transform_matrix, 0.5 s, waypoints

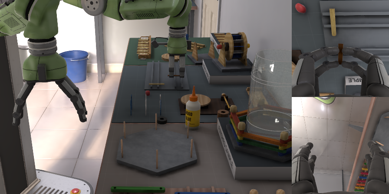R 462 -417 128, 0 0 -100, 89 45 0, 126, tips 18 -74 147, 18 74 147, -18 74 147, -18 -74 147. L 589 174 38, 0 0 -100, -29 96 0, 5, tips 19 11 131, 18 -11 131, -18 -11 131, -18 11 131. Base. Camera 951 -1079 503, -33 86 -39, 93 35 -1
right matrix: -0.454 0.891 0.000 0.462 0.891 0.454 -0.002 -0.417 -0.002 0.000 -1.000 0.128; gripper: 0.126; thumb: 0.018 -0.074 0.147; index: 0.018 0.074 0.147; middle: -0.018 0.074 0.147; ring: -0.018 -0.074 0.147
left matrix: -0.958 -0.287 0.004 0.589 -0.287 0.958 -0.001 0.174 -0.004 -0.002 -1.000 0.038; gripper: 0.005; thumb: 0.019 0.011 0.131; index: 0.018 -0.011 0.131; middle: -0.018 -0.011 0.131; ring: -0.018 0.011 0.131
base: 0.000 0.000 0.000

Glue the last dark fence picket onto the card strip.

right matrix: -0.454 0.891 0.002 0.461 0.891 0.454 -0.003 -0.417 -0.004 0.000 -1.000 0.129
left matrix: -0.618 -0.786 -0.003 0.490 -0.786 0.618 0.001 0.283 0.001 0.003 -1.000 0.057; gripper: 0.000; thumb: 0.019 0.007 0.128; index: 0.018 -0.005 0.127; middle: -0.018 -0.005 0.128; ring: -0.018 0.005 0.128
